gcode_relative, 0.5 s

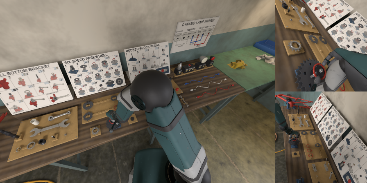R 333 389 74, 0 2 -100, 61 79 2, 25, tips 16 19 106, 16 74 108, 6 44 65. Base. Camera 17 181 796, 64 7 -77, 10 -99 0

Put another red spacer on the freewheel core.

G91 G1 X-0.2 Y0.8 Z-5.0 A0.0 B0.0 C0.0 S9.8
